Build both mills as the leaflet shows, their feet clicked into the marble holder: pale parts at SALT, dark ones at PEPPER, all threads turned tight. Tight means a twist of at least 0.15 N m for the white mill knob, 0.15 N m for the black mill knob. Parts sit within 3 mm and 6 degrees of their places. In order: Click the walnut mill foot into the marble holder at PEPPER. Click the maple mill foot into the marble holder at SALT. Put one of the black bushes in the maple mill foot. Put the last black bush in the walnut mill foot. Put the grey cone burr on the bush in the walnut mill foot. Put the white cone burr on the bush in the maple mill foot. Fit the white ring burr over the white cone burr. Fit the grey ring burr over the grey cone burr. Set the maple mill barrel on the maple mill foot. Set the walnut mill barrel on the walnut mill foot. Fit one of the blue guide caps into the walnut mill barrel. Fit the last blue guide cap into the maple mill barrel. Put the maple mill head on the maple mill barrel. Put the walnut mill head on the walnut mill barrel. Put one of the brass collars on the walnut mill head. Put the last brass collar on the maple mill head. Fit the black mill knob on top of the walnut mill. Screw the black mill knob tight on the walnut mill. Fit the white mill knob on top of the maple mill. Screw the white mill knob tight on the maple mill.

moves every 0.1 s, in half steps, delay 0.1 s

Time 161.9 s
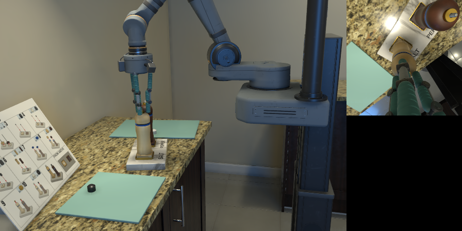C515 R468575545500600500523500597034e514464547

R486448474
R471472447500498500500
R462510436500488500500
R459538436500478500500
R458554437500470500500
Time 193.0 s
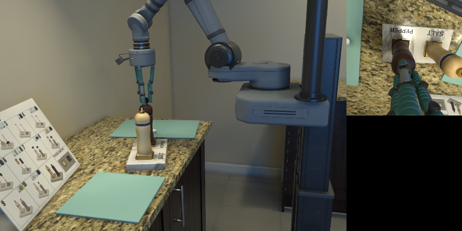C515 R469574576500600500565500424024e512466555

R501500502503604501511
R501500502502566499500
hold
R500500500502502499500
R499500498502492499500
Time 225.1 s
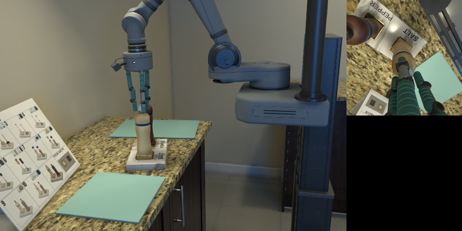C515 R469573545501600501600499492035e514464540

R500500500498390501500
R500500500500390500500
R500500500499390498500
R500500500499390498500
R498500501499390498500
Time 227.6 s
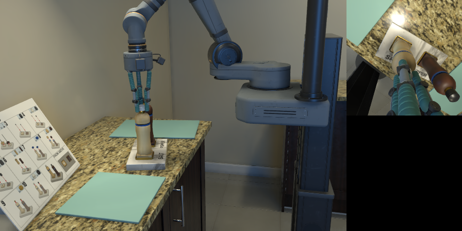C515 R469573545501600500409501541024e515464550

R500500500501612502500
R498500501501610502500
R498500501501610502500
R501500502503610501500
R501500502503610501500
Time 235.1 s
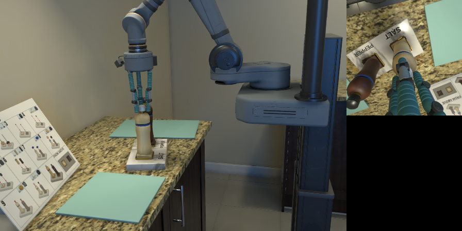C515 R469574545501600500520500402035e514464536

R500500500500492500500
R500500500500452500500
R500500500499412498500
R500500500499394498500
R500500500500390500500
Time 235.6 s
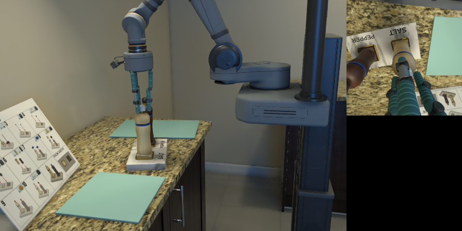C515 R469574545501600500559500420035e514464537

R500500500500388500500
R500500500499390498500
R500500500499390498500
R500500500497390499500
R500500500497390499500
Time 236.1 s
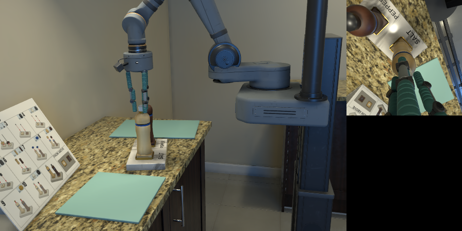C515 R469574545501600501599499511035e514464540

R500500500499390498500
R500500500499390498500
R500500500499390498500
R500500500497390499500
R500500500497396499479
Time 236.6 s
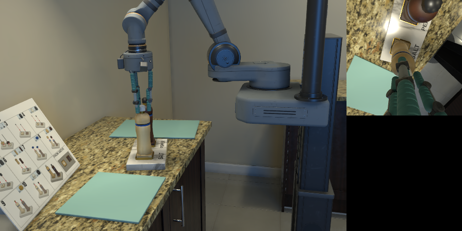C515 R469574545501600501541499591035e515464544

R500500500500430500500
R500500500500470500500
R499500498500492500500
hold
hold
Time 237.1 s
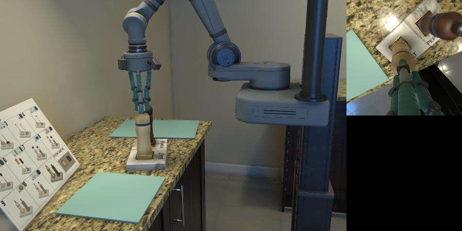C515 R469574545501600501499499600025e515464546

R498500501500542500500
R498500501500582500500
R500500500500598500500
R501500502501598502500
R500500500501598502500
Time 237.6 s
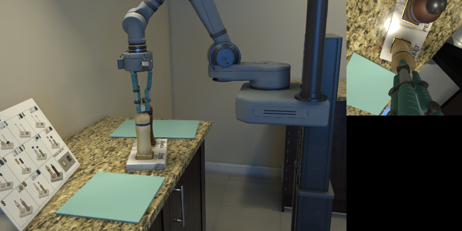C515 R469574545501600500554499584024e515464544

R498500501501598502500
R501500502501600502500
R501500502503600501500
R501500502503600501500
R501500502503594501500
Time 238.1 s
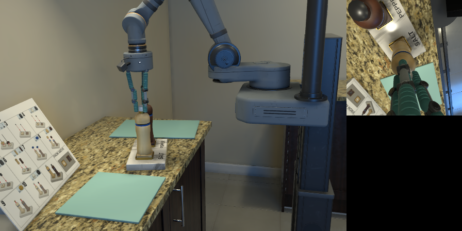C515 R469574545501600500600499509024e514464541

R501500502503560501500
R501500502502524499500
hold
hold
R501500502502504499512
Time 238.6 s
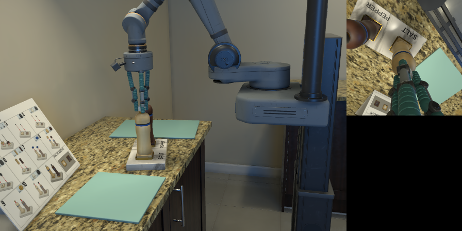C515 R468574545500600500597500475024e515464539

hold
hold
R498500501500500500500
R499496498500500500540
R501470497500500500540
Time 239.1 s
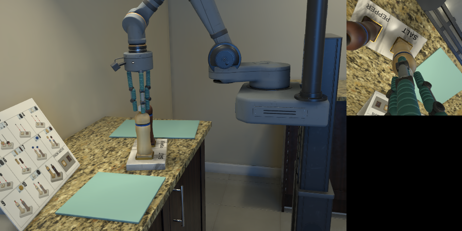C515 R469574545501600500596499473037e514464539

R503440498500498500540
R517432496500492500540e548484505
R531440492500482500535
R543458489499472498500
R551474484499468498500
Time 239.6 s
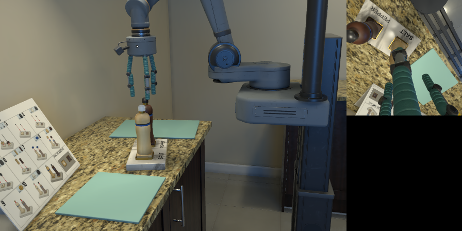C515 R473559544500600501598500482078e525460539

R553482483499468498500
R547484484499470498500
R534490490499478498500
R522496493499488498500
R510498496
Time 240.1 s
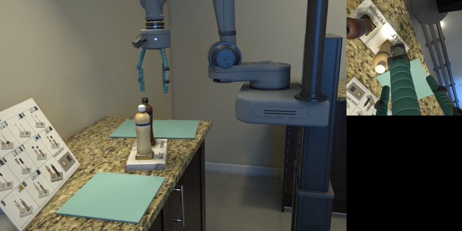C515 R485555540499600500600501507090e539459539

R502498499499498498500
hold
hold
hold
hold
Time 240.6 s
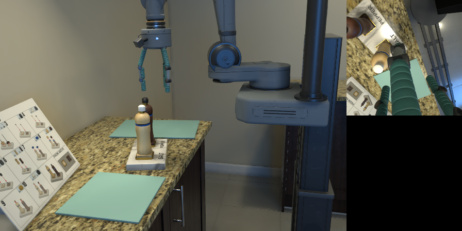C515 R485555540500600499600500509090e540459539

hold
hold
hold
hold
hold
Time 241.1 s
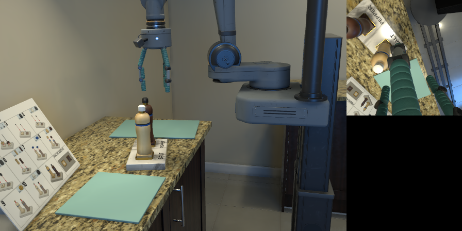C515 R485555540500600499600500509090e540459539

hold
hold
hold
hold
hold
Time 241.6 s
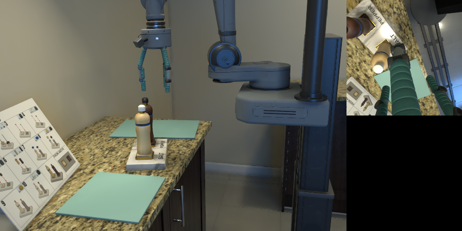C515 R485555540500600499600500509090e540459539

done
